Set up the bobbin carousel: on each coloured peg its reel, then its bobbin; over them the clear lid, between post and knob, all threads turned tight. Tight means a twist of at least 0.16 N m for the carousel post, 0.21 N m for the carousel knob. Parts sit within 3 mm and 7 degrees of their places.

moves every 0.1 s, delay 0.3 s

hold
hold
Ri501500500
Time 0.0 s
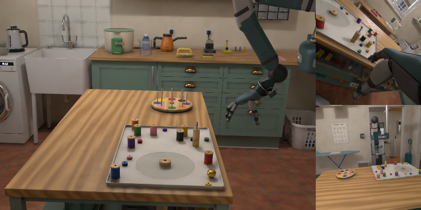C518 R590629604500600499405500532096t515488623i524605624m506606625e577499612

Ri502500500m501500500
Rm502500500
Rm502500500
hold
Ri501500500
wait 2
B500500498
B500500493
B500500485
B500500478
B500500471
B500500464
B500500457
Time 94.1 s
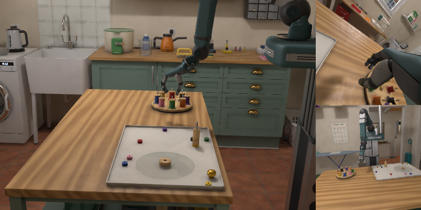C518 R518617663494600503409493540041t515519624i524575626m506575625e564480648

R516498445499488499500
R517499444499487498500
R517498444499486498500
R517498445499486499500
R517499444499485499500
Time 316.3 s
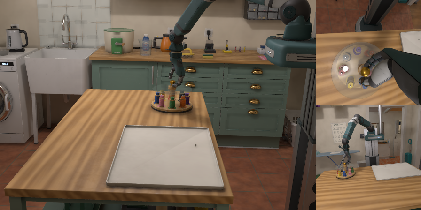C518 R521616717463580548549560437034t515522625i523571625m506572625e570493668

Rt500506499i501496500m500496500
Ri500496500
Rt500506500i500496500m500496500
R500500500500501500500t500504500i500495500m500496500
R500499500500502500500t500503500i500501500m501500500
R499499500500504500500t501505498i499497499m500497499
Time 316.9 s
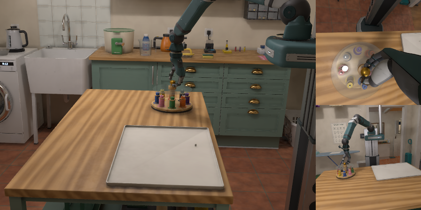C518 R521616717462580547549560437027t515526624i524569625m506569625e570493668

R499500500500506500500t502518494i498491497m500491496
R499500499500511500500t503529488i498483494m499484493
R498499499500518500500t504530487i498482494m499483493
R497499498500531500500t504530487i498482494m499483493
R496499498500544500500t504529488
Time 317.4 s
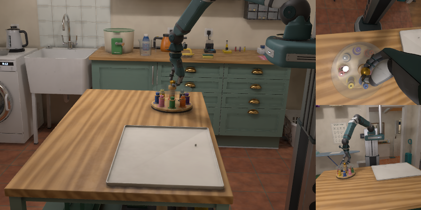C518 R521616717466580550544560434021t515531623i524567625m507567625e570494668

R495500499499551500500
R495500501499553499500t505528488
R495500502499553500500
R495500503500554500500t505527489i496484495m499484493
R496500504500555500500
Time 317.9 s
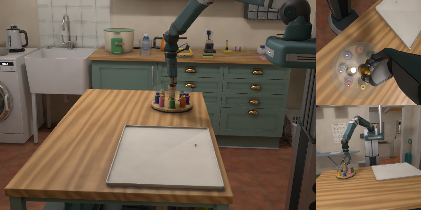C518 R520616717507580560490560421019t514532623i525566625m506567625e568498668

R497500505500555500500t504525490i497484495m499485494
R498500505500555500500
R499500506500556500500
R501500506501556501500
R502500506501556501500
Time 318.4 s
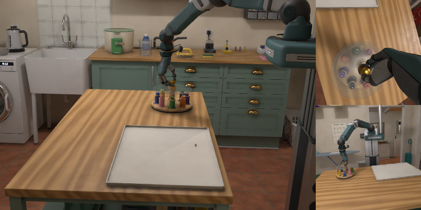C518 R520616717555580526428560466019t515532623i524567625m505567625e567507670

R503500505500557500500t503524491m500485494
R504500505500557500500
R505500504501556501500
R506500503501556501500
R507500502501556501500t503523491i497485495m500486494
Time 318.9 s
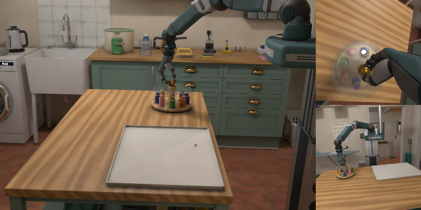C518 R520616718550579465435561545019t515532623i524567625m506567625e570511674

R507500500501555501500
R507500499500554500500t503522491
R507500498500554500500t503522492
R506500497500553500500
R505499496500552500500
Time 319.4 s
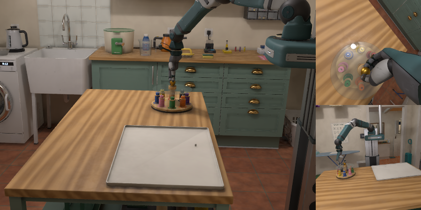C518 R521617718496580440505560580020t515532623i524567625m506567625e574504676

R504500495500551500500
R503500494500551500500
R502499494500551500500
R501500494500550500500
R500500494500550500500
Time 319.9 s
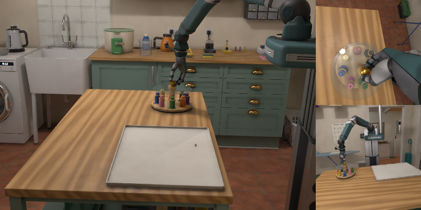C518 R521617718448580469569560541020t516532623i523567625m507567625e575496674

R500499495499548500500
R499499496499537499500
R499499497499524499500
R500499499499511499500
Rt501523492
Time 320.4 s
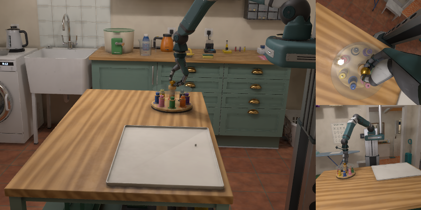C518 R521617717443579521574561473020t515532623i523567625m507567625e573492671

R500499499500500500500
R500499499500500500500
hold
Rt501517494i499489497m499489496
R500499500499497499500t500506498i500496499m500496499
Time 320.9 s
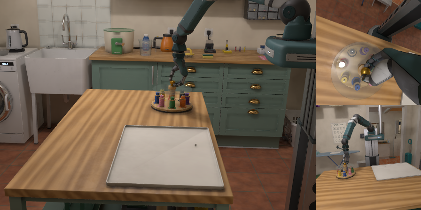C518 R521617717447579530569561462020t515532623i523567625m507567625e572492670

R500498500499494499500t500499500i500501500m500501500
R501498500500490500500t500497500i499503500m500503500
R501497501500484500500t499495500i499505500m500505499
R501498503500471499500t499492501i500504500m500505500
R501499505500458499500t500493501i500504500m500504500
R501500505500451500500m500501500
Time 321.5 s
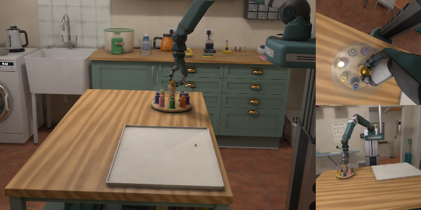C518 R521616717445579525573561467024t516530623i524569626m506569626e572492670

R500499505500449500500i500499500m500499500
R499500504500449500500i500497500m500498500
R498500504500449500500
R497500504500448500500
R496500503500447500500
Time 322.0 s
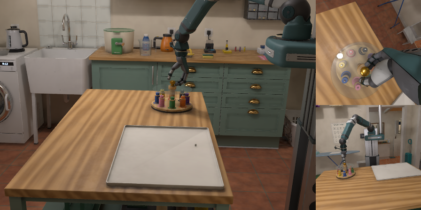C518 R521616717443580481576560526036t515522624i523574626m506573625e575493673

R495500502500447500500
R495500501500446501500
R494500500501446501500i501499499
R494500499500445500500i501498499
R495499498500444500500
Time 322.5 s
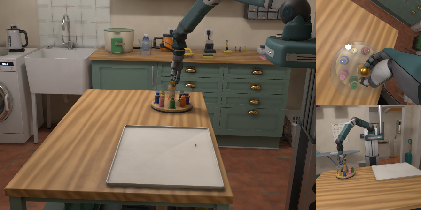C518 R521616718484580442522560576035t515522624i523573626m506572625e575500676

R496500497500444500500
R497500496500444500500
R497500495500443500500i499498500
R498499494500443500500
R499499494500444500500
